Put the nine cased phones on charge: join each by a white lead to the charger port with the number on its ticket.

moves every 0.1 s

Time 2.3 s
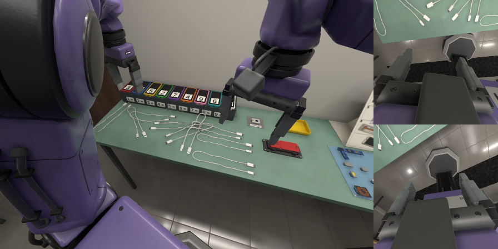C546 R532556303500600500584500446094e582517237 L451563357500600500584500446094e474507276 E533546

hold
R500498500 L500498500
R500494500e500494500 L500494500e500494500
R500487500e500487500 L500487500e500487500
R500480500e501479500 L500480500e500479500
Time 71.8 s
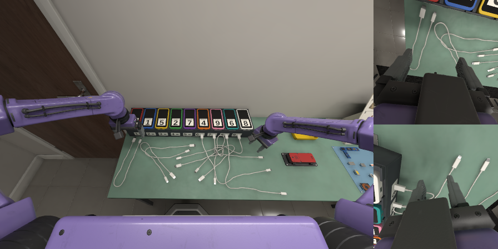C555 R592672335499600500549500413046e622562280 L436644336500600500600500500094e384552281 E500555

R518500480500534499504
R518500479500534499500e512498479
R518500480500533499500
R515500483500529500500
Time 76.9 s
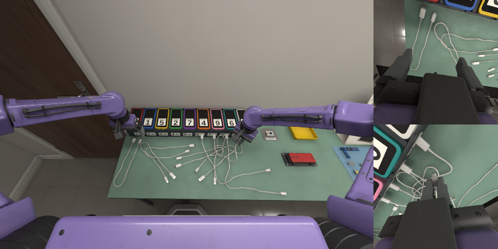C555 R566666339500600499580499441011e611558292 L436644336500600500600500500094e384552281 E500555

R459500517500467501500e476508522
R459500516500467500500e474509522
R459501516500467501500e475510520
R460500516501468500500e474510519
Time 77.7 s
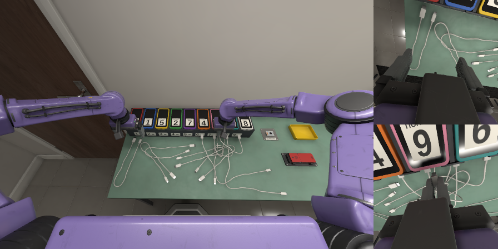C555 R545666350500600500600500498011e596564304 L436644336500600500600500500094e384552281 E500555

hold
hold
hold
R500500501499500501500
R500500503
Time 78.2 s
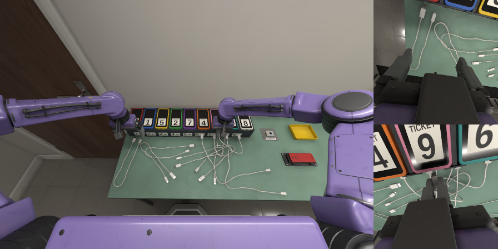C555 R544666351500600500600500499011e595564304 L436644336500600500600500500094e384552281 E500555

R500500505
R500499507
R500499509
R500500510
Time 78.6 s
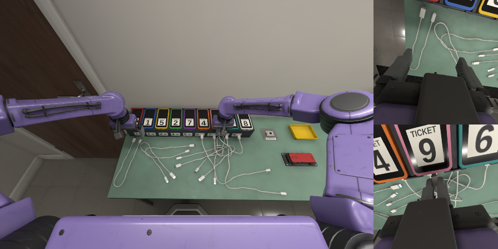C555 R544666353499600499600501499011e594565305 L436644336500600500600500500094e384552281 E500555

R500500512
R500500513
R500500512501500500500
hold
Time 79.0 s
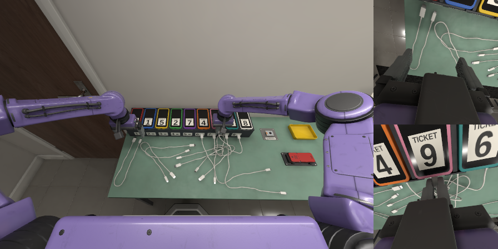C555 R544666355500600498600500499011e593566306 L436644336500600500600500500094e384553282 E500555

hold
hold
R500500505
R500500502
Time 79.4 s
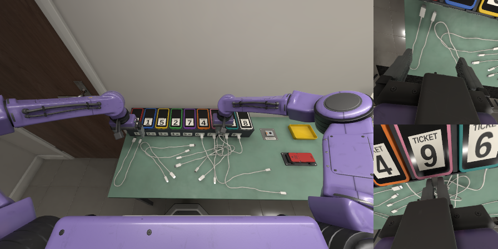C555 R544666355500600497600500500011e593566306 L436644337500600500600500500094e384553282 E500555

R500500500
R500500498
hold
hold
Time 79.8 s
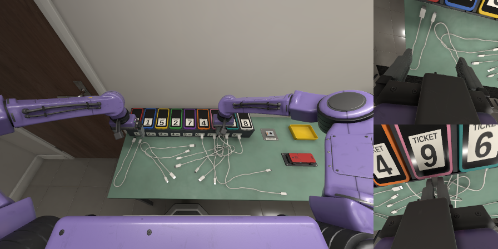C555 R544666354500600499600500499011e594565305 L436644336500600500600500500094e384552281 E500555

hold
hold
hold
hold
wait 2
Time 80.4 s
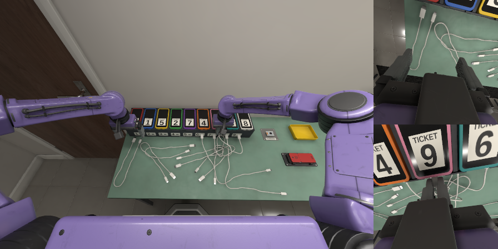C555 R544666354499600499600501499011e594565305 L436644336500600500600500500094e384552281 E500555

R501499498
hold
hold
hold
R500499498500500500510
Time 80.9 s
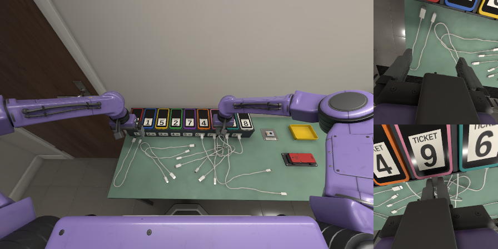C555 R544666354499600499600501500011e594565304 L436644336500600500600500500094e384552281 E500555

R500499498500500500507
hold
hold
R500499500
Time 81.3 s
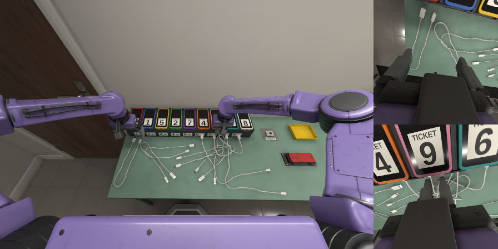C555 R544666354499600499600501500018e594564305 L436644336500600500600500500094e384552281 E500555

R500493501
R501485499500500499508e506495496
R505476490e513487491
R509472478500500500520
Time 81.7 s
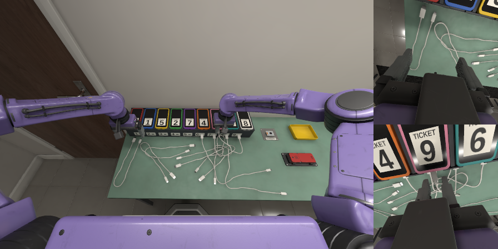C555 R545661352500600499600500499037e596563303 L436644336500600500600500500094e384552281 E500555

R513471465500500500500
R517473456500500500510
R518476453e534480469
R517478455500500500504e532485469
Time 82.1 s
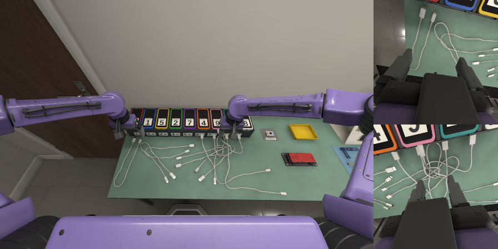C555 R550652340500600500600500499052e605555296 L436644336500600500600500500094e384552281 E500555

R514483462e526490473
R510487472e518493480
R506493483
hold
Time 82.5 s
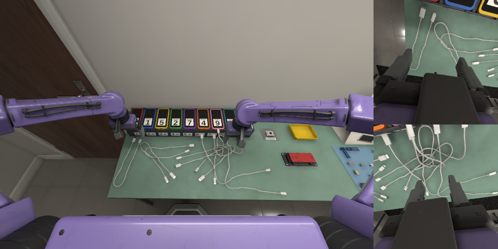C555 R553648331500600500600500500052e613552288 L436644336500600500600500500094e384552281 E500555

hold
R500500499
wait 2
R500500499
R501502495498500500500
R502506487495501501500e498496500
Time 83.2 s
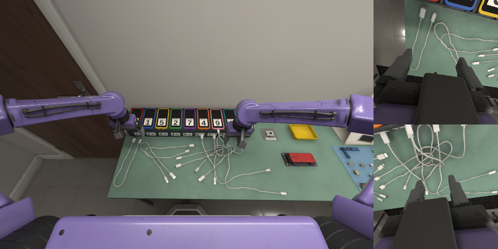C555 R553648330500600499600500500052e613552288 L436644336500600500600500500094e384552281 E500555

R503511477491502501500e496493501
R506515467488504502500e494489501
R509518458484507502500e493486501
R514519451481510503500e491483500
